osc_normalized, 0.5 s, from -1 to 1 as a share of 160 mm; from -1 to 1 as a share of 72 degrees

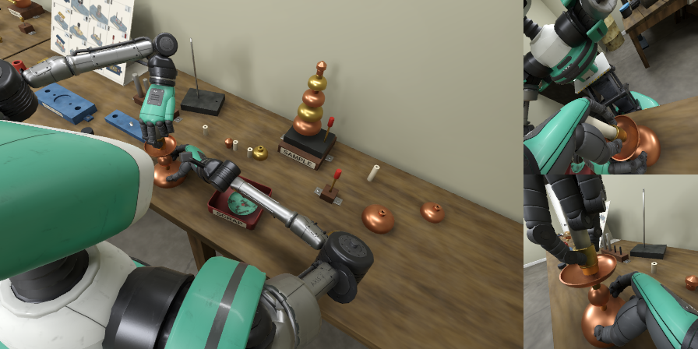R 458 110 35, -18 73 -66, 93 34 12, 58, tips 18 9 125, 23 81 125, 8 83 125, -10 41 63, -21 40 56. L 455 123 155, 0 -1 -100, 99 10 0, 21, tips 17 -29 124, 23 -65 125, 6 -64 125, -10 -43 56, -22 -42 51. Base. Camera -11 -249 717, 61 12 -79, 27 -96 6

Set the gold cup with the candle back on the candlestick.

[0.000, 0.000, 0.000, 0.000, 0.000, 0.000, -0.13, 0.000, 0.000, 0.000, 0.000, 0.000, 0.000, 0.000, 0.000, 0.000, 0.000, 0.000, 0.000, 0.000, 0.000, 0.000, -0.003, 0.005, 0.006, -0.001, 0.005, -0.341, 0.87, 0.000, 0.000, 0.000, 0.000, 0.000, 0.000, 0.000, 0.008, 0.000, 0.000, 0.000, 0.000, 0.000, 0.000, 0.000, 0.000, 0.000, 0.000]
